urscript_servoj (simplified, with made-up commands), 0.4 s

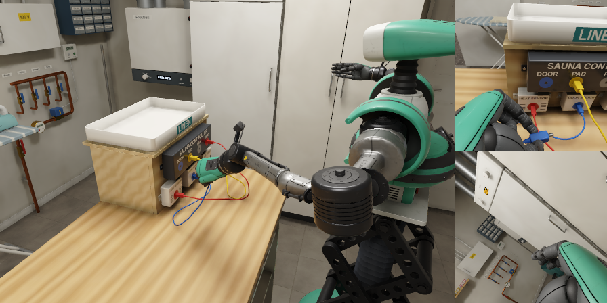R joints -38 29 83 132 -85 46 -110, 311 -506 1282, 85 53 -2, 53 -85 -2, 96, tips 15 -12 123, 21 106 124, 4 106 125, -13 107 122, -28 104 102. L joints 85 92 -94 127 53 -35 92, 474 272 1043, 26 -57 -78, -91 -42 0, 1, tips 16 -35 124, 16 -58 125, 7 -45 62, -10 -43 56, -22 -42 51. Torso joints 328. Base. Camera -24 993 1540, 47 -77 -43, -85 -53 1
right: servoj([-0.6573, 0.5143, 1.4488, 2.3039, -1.4906, 0.8101, -1.9253])
right: rq_move(0)
right: set_thumb([0.015, -0.012, 0.123])
right: set_index([0.021, 0.106, 0.124])
right: set_middle([0.004, 0.106, 0.125])
right: set_ring([-0.013, 0.107, 0.122])
right: set_little([-0.028, 0.104, 0.102])
left: servoj([1.4750, 1.6007, -1.6363, 2.2158, 0.9288, -0.6050, 1.6054])
left: rq_move(252)
left: set_thumb([0.016, -0.035, 0.124])
left: set_index([0.016, -0.058, 0.125])
left: set_middle([0.007, -0.045, 0.062])
left: set_ring([-0.010, -0.043, 0.056])
left: set_little([-0.022, -0.042, 0.051])
set_torso([0.328])
set_base([0.000, 0.000, 0.0000])

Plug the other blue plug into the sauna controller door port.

right: servoj([-0.6572, 0.5131, 1.4461, 2.3034, -1.4909, 0.8091, -1.9277])
left: servoj([1.5813, 1.4298, -1.7388, 2.3414, 0.5352, -1.0970, 2.2903])
left: rq_move(255)
left: set_thumb([0.018, -0.052, 0.118])
left: set_index([0.019, -0.041, 0.118])
left: set_little([-0.021, -0.041, 0.052])
set_base([0.000, 0.000, 0.0001])
